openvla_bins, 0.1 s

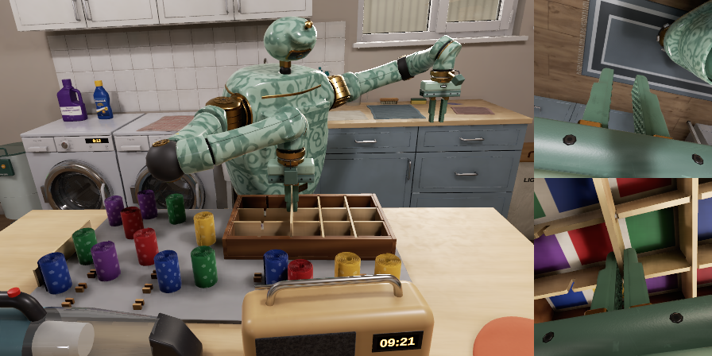R 63 71 935, 5 93 37, 100 -2 -9, 4. L 555 -195 1209, 4 93 37, -100 1 8, 20. Base. Camera 504, -4 -93 -37

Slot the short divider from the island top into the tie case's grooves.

128 133 130 128 128 128 0 128 128 128 128 128 128 47 128 128 128
